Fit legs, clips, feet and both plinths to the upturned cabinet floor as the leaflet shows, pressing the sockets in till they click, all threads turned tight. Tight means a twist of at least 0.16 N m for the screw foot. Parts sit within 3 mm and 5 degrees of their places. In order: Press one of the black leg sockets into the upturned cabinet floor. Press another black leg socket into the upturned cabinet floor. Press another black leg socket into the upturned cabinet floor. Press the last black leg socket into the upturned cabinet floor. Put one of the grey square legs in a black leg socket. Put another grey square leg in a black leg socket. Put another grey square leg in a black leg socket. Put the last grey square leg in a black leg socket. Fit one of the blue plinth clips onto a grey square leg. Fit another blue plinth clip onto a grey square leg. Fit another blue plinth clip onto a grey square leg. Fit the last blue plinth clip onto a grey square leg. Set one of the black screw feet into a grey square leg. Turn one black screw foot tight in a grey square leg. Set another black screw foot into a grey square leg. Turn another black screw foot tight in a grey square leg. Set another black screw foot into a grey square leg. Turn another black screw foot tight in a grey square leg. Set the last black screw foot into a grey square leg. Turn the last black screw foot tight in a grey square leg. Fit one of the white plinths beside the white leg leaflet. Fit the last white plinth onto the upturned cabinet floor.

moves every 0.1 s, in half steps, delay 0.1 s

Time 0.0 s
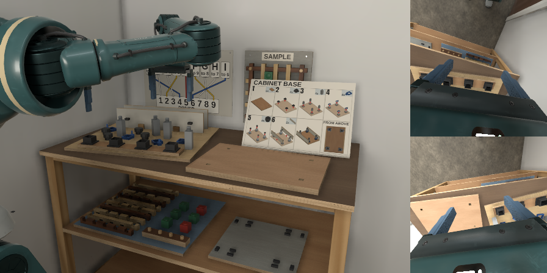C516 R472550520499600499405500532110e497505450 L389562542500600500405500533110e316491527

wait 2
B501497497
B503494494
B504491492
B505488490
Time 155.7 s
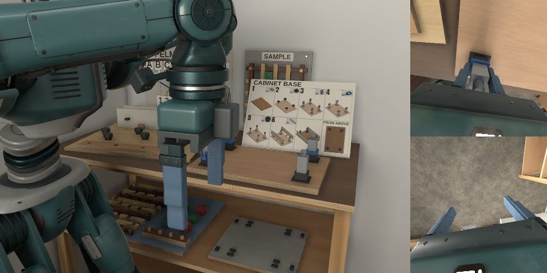C516 R497551350499600501536500593110e426505328 L501602540500600500591500458039e508490492

hold
hold
hold
hold
hold
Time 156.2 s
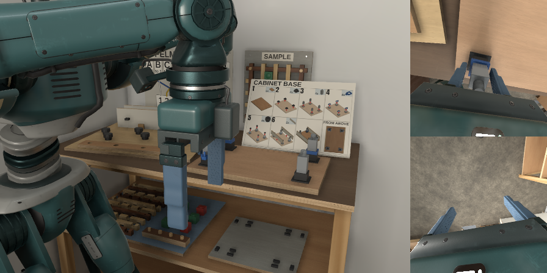C516 R497550350499600501536500593110e426505328 L501602540500600500591500458052e508490492

hold
L500474500
L500446500
L500418500
L498404501500498500504
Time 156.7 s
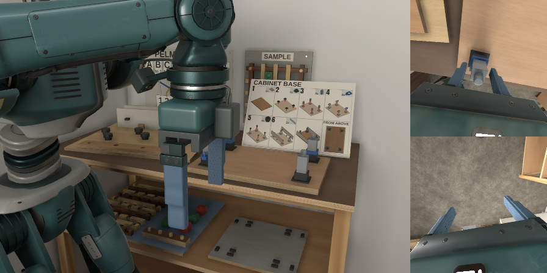C516 R497550350499600501536500593110e426505328 L501594540500600500591500458052e506486490

L495418511500478500500
L491442521498456501500
L486468535498440501500
L483486542500434500500e510502530
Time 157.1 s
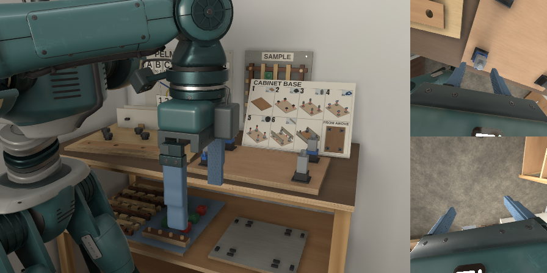C516 R497550350499600501536500593110e426505328 L500578543500600500597500478056e500476485

L481498546500432500500
L481504546500432500500
L481508546500434500500
L483512545500434500500
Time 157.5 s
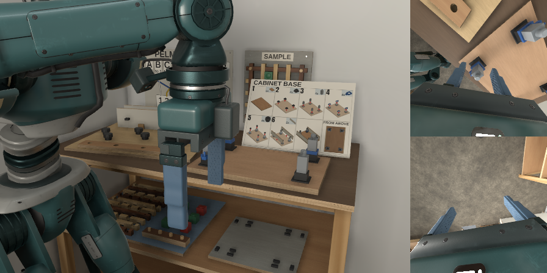C516 R497550350499600501536500593110e426505328 L496578553500600500596500528056e503478492

L483514545500432500500
L483516545500432500500
L483518545500432500500
L483518545500434500500
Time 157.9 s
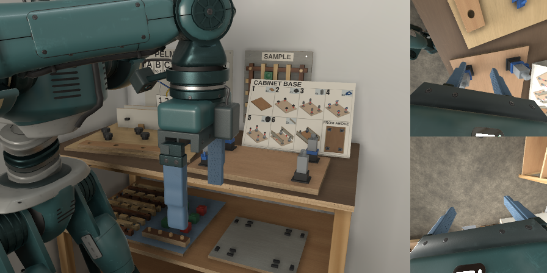C516 R497550350499600501536500593110e426505328 L492581562501600500571500570056e507483501

L483518545500434500500
L481520548500440500500
L474528566501460502500
L467534583500482500500
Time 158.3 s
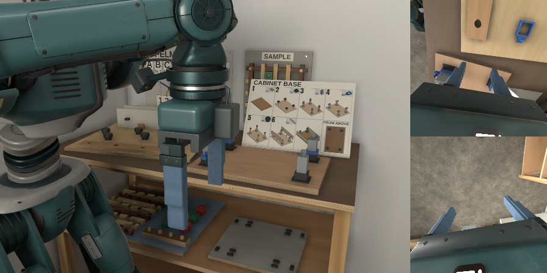C516 R497551350499600501536500593110e426505328 L488585573501600500533500594056e509489511

L460540598
L456544606
L459544604
L464538593
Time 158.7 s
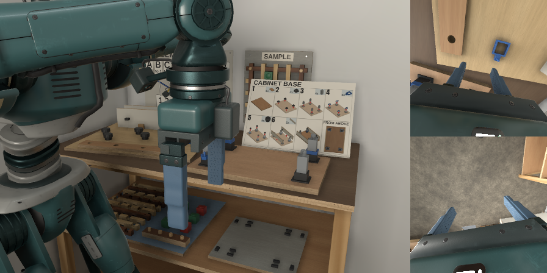C516 R497550350499600501536500593110e426505328 L480594594501600499529501596056e506498533

L473528569
L483518545
L492508520
L497502507
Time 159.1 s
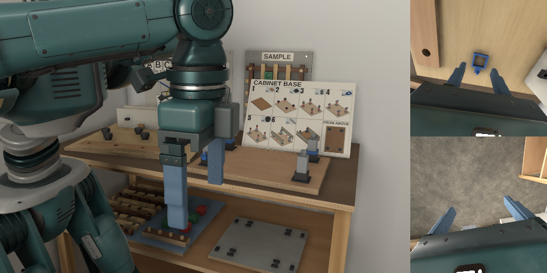C516 R497550350499600501536500593110e426505328 L475600607501600499529501596056e500506548

hold
hold
hold
L502500499
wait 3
L500524500
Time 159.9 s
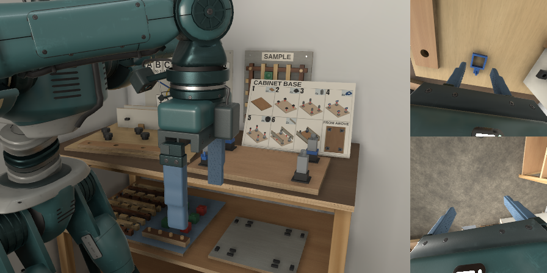C516 R497550350499600501536500593110e426505328 L475600607501600500529500596056e500506549

L499546498501498502500
L499552498
L500540500
L500522500
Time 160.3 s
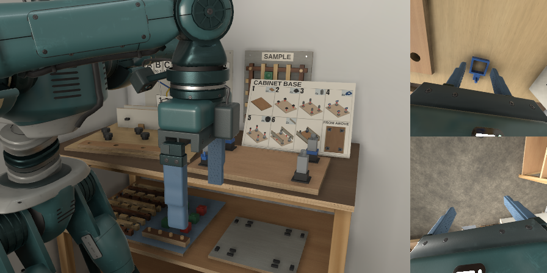C516 R497550350499600501536500593110e426505328 L475609607500600500528500596056e499509551

L500508500
hold
L500500500500500500474
hold
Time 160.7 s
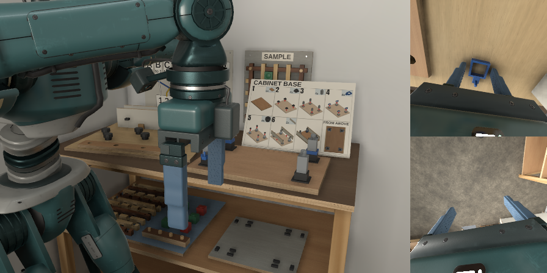C516 R497550350499600501536500593110e426505328 L475610607500600500528500596054e498510552

hold
hold
hold
hold
L511482487
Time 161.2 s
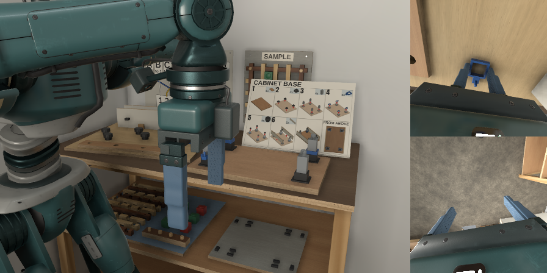C516 R497550350499600501536500593110e426505328 L475610607500600500528500596039e498510552

L526466471500504500500
L552462445500518500500
L571466421500530500500
L584468407500540500500
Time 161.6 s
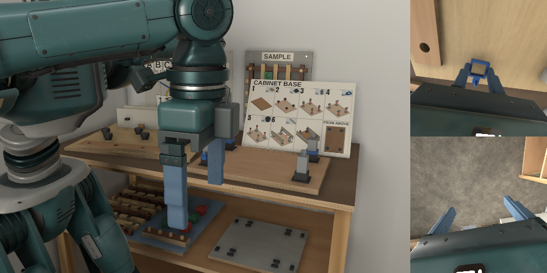C516 R497550350499600500536500593110e426505328 L482604599500600500536500593039e502506544

L585472406498546501500e530458402
L587474405498550501500e521462403
L587476405500550500500e514466403
L587476402500550500500e507468404
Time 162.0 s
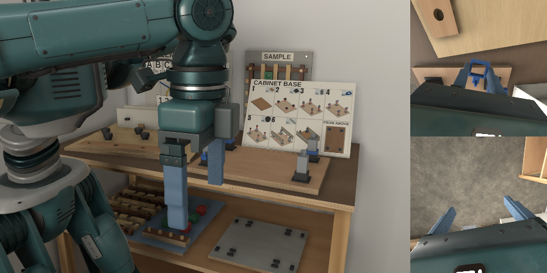C516 R497550350499600500536500593110e426505328 L501598579500600501565500576039e509497523

L586476403498548501500
L587476405498548501500
L587474405499548498500
L587474405499548498500
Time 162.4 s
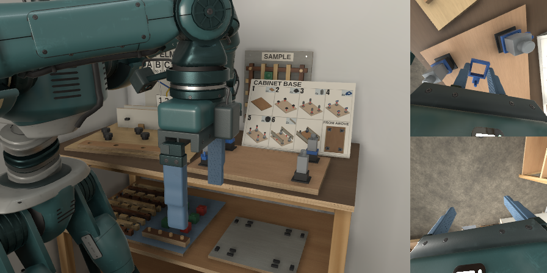C516 R497550350499600500536500593110e426505328 L519593558500600500588500547039e510491502

L587474405500550500500
L588476404498550501500
L586476403498548501500
L585476406500548500500
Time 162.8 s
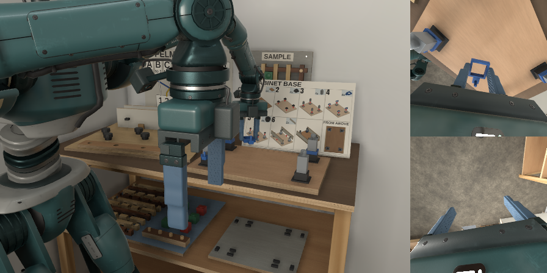C516 R497551350499600500536500593110e426505328 L538587537499600500599501512039e507490485

L587476405499550498500
L587476405499548498500e491506474
L587478405500546500500
L583482410500540500500
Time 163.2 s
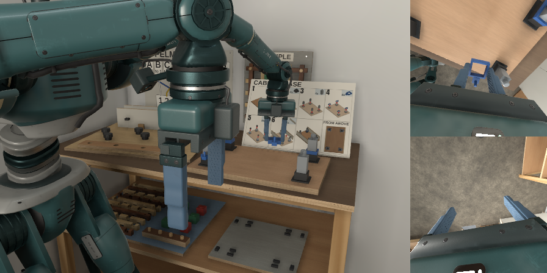C516 R497551350499600500536500593110e426505328 L556582517500600500597500477039e504491476

L575488419499532498500
L555498440499518498500
L535506463
L515508484
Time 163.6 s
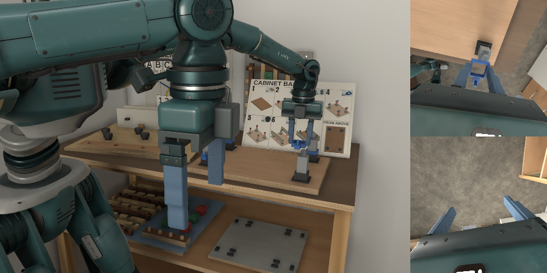C516 R497550350499600501536500593110e426505328 L570580501500600501591501458039e505497475

hold
hold
L500500500
hold
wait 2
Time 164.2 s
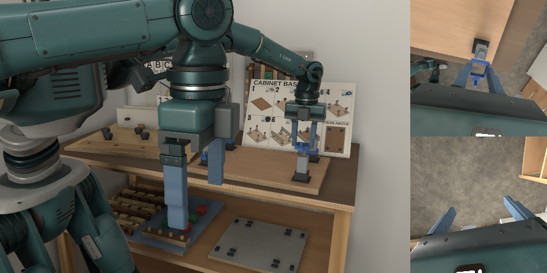C516 R497550350499600501536500593110e426505328 L571581500500600500591500458039e506499475

L508510514500502500500
L513520528
L513530528498502501500e515536521
L509532519
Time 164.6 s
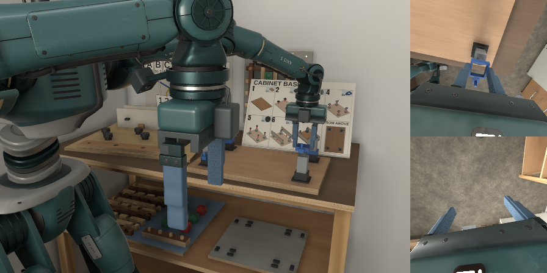C516 R497550350499600501536500593110e426505328 L573584504500600500591500458039e507501478

L504528509
L502520503
L500514500
L500512500
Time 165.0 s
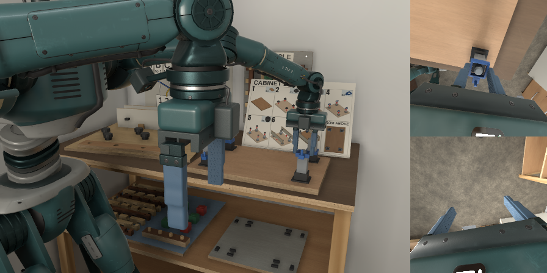C516 R497550350499600501536500593110e426505328 L574589505500600500590500457039e509507480

L500508500
hold
hold
L500518500
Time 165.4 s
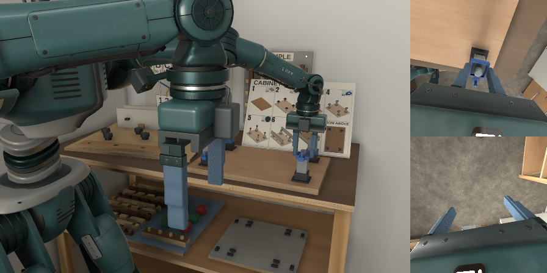C516 R497550350499600501536500593110e426505328 L574590505500600500590500457039e509508480

L500534500
L500544500
L500542500
L500536500
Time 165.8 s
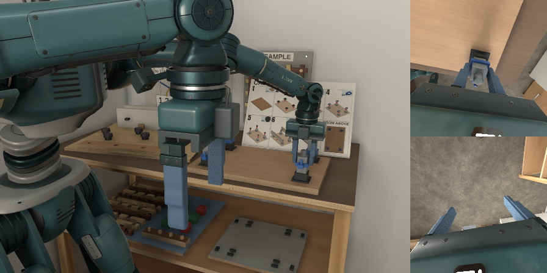C516 R497550350499600501536500593110e426505328 L574598505499600500590500457039e510512481

L500530500
L500518500
hold
hold
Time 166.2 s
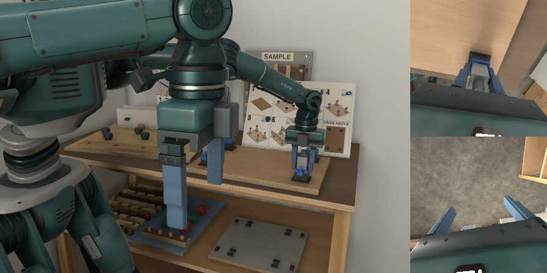C516 R497550350500600501536500593110e426505328 L574602505500600500590500457039e510516482

L500504500500500500513
L500502500
hold
hold
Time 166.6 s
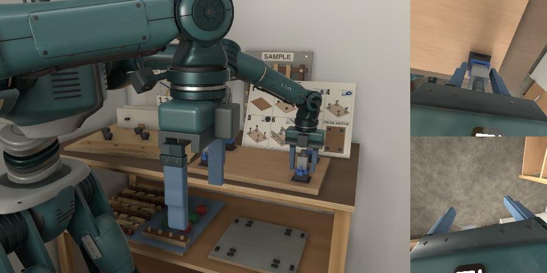C516 R497551350499600501536500593110e426505328 L574602505500600500590500457052e510516482

hold
hold
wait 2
L500472500
L500440500
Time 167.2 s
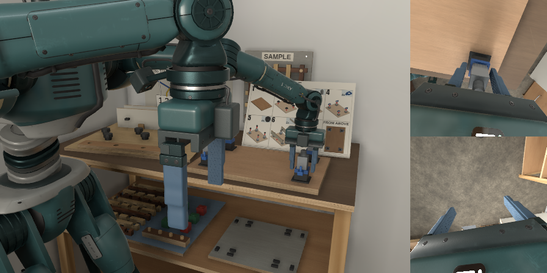C516 R497550350499600501536500593110e426505328 L574602505500600500590500457052e510516482

L500406500
L495388504500500500504
L472394523500498500500
L444416546501494502500e475416486
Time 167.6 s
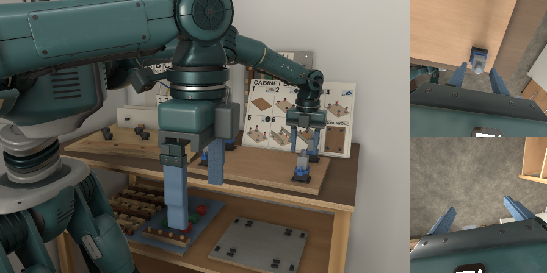C516 R497550350499600501536500593110e426505328 L574584506501600500590499457053e508504478

L419456566500488503500e477430492
L406490578498484501500
L398512584500480500500
L396518585501478502500
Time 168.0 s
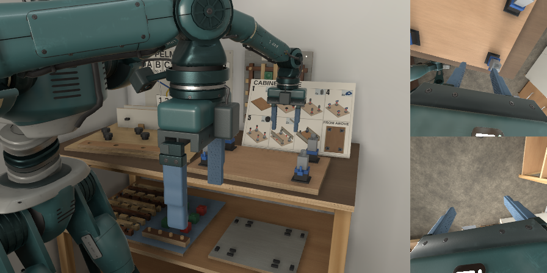C516 R497550350499600501536500593110e426505328 L558573518500600500593500464056e503489476

L396520585501478502500
L396522585500478500500
L396522585500478500500e506480550
L398522584501478502500e509482560
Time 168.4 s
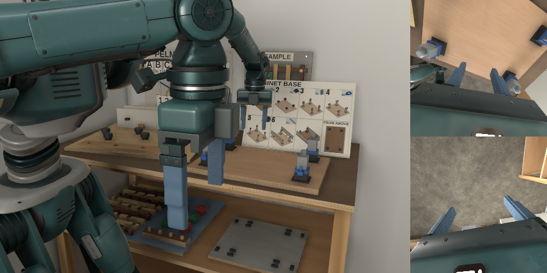C516 R497551350499600501536500593110e426505328 L536577537501600500598499480056e503484481

L398520584501478502500
L399520583501478502500
L398522584501478502500
L398520584500478500500
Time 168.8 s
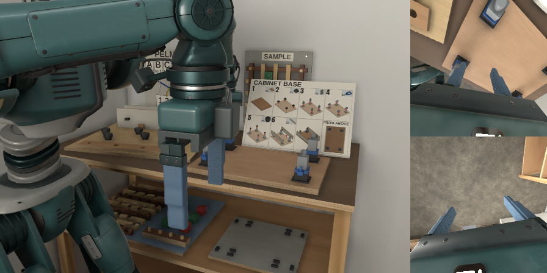C516 R497550350499600501536500593110e426505328 L514582555500600500600500496056e505481496

L398520584500478500500
L398522584501478502500
L398522584501478502500
L398520584500478500500
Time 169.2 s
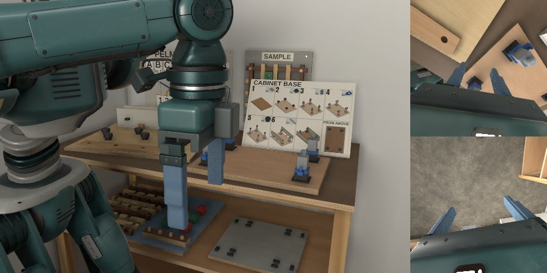C516 R497550350499600501536500593110e426505328 L492586572500600500599500512056e506483517

L398520584500478500500
L398520584503478500500
L398520584503478500500
L399520583500478500500
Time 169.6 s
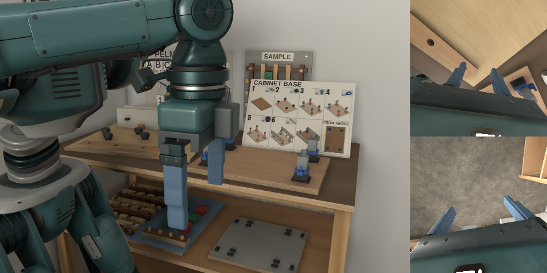C516 R497550350499600501536500593110e426505328 L470591591500600500596500529056e500489540

L399520583500478500500
L399520583501480502500
L402520579501484502500
L411518572503488500500
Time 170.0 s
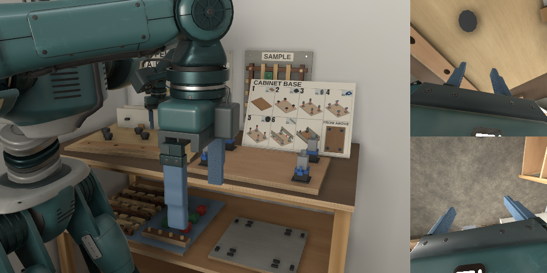C516 R497550350499600501536500593110e426505328 L449595608500600499590500543056e488499560

L434514555502492499500
L457508536
L480502517
hold
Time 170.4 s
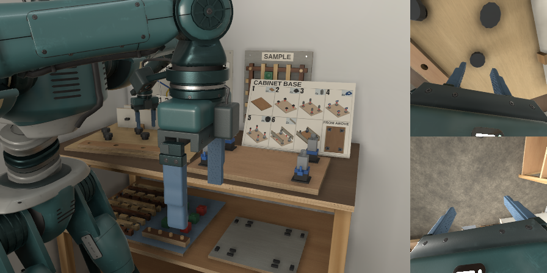C516 R497550350499600501536500593110e426505328 L434598620500600499587500549056e477507571

L500500500
hold
hold
L500524500
L497548500
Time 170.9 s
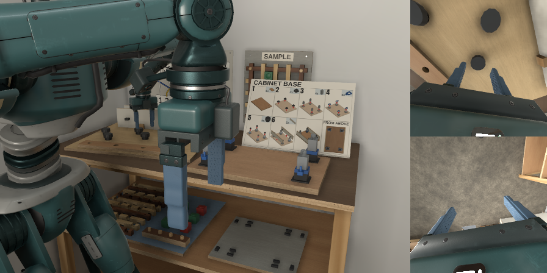C516 R497550350499600501536500593110e426505328 L433598621500600500587500549056e476508571

L497554500
L500542500501500502500
L500522500
L500508500
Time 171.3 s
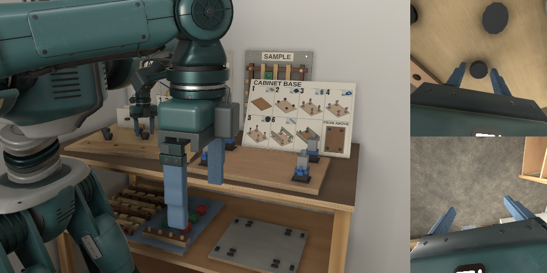C516 R497550350499600501536500593110e426505328 L433608621500600500587500549056e472510574

hold
L500500500500500500474
hold
hold
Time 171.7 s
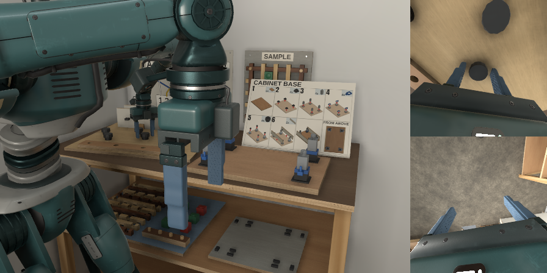C516 R497550350499600501536500593110e426505328 L433609621500600500587500549054e472511574

hold
hold
hold
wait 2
L515484489
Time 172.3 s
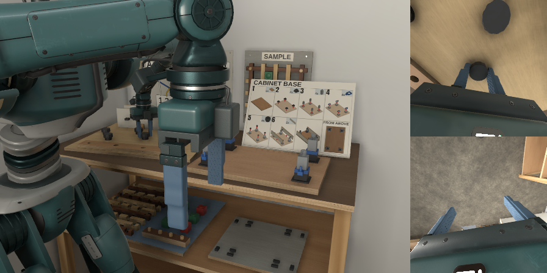C516 R497550350499600501536500593110e426505328 L433609621500600500587500549038e472511574

L531468475
L560464454500494500500
L583468435500490500500
L597474422500486500500
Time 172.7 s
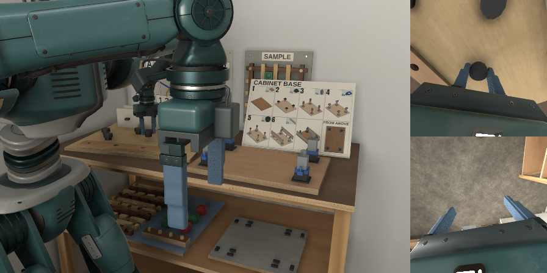C516 R497550350499600500536500593110e426505328 L439604616500600501586500550038e479505569

L602478419497482500500
L602478419497480500500
L602480419497480500500
L602480419500480500500
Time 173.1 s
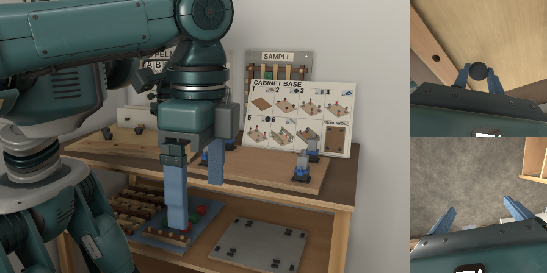C516 R497550350499600500536500593110e426505328 L461599599500600500580500561038e493494553

L602480419500480500500
L600480420500480500500
L602480419499480498500
L602480419497480500500
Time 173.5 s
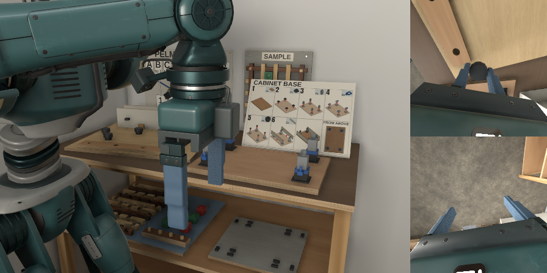C516 R497550350499600500536500593110e426505328 L482594581499600501570500572038e503486532

L600480420497480500500
L603480420500478500500
L602480419500478500500
L602480419500480500500
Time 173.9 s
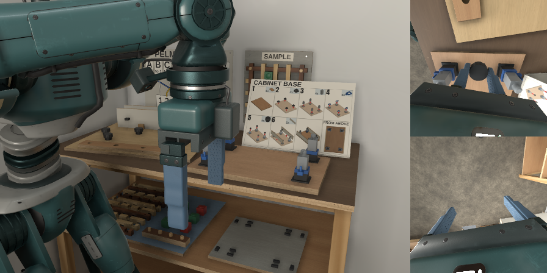C516 R497550350499600500536500593110e426505328 L504590564500600500558500581038e507485509

L602480419499480498500
L603480420499478498500
L603480420500478500500e490514435
L602480419500480500500
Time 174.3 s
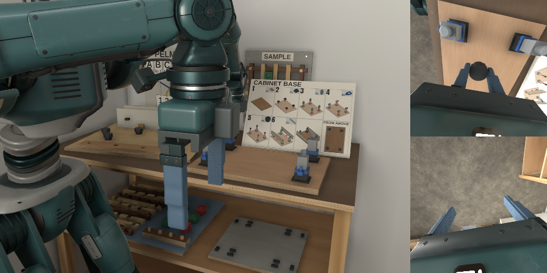C516 R497550350499600500536500593110e426505328 L526586547500600500545500589038e507487489

L602480419499480498500
L602480419499480498500
L603480420499478498500
L601480422500478500500
